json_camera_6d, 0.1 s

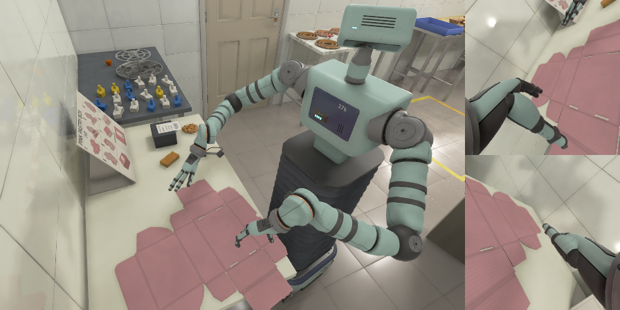R -171 107 1005, -17 83 53, -56 36 -75, 23, tips 51 84 64, 22 116 87, 3 125 89. L 67 254 766, -4 74 67, 100 -2 9, 81, tips 13 10 103, 18 -89 104, 3 -89 105. Base. Camera 871, 5 -74 -67
{"right": {"position": [-0.171, 0.107, 1.005], "rotation": [0.810, 0.420, -0.409, -0.562, 0.359, -0.746], "gripper": 0.023, "thumb": [0.051, 0.084, 0.064], "index": [0.022, 0.116, 0.087], "middle": [0.003, 0.125, 0.089]}, "left": {"position": [0.067, 0.254, 0.766], "rotation": [-0.078, -0.667, 0.741, 0.996, -0.021, 0.086], "gripper": 0.081, "thumb": [0.013, 0.010, 0.103], "index": [0.018, -0.089, 0.104], "middle": [0.003, -0.089, 0.105]}, "base": [0.000, 0.000, 0.000]}

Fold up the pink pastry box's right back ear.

{"right": {"position": [-0.171, 0.107, 1.005], "rotation": [0.810, 0.420, -0.409, -0.562, 0.359, -0.746], "gripper": 0.000, "thumb": [0.039, 0.072, 0.077], "index": [0.024, 0.100, 0.099], "middle": [0.004, 0.042, 0.083]}, "left": {"position": [0.067, 0.254, 0.766], "rotation": [-0.078, -0.668, 0.740, 0.996, -0.021, 0.086], "gripper": 0.081, "thumb": [0.013, 0.010, 0.103], "index": [0.018, -0.089, 0.104], "middle": [0.003, -0.089, 0.105]}, "base": [0.000, 0.000, 0.000]}
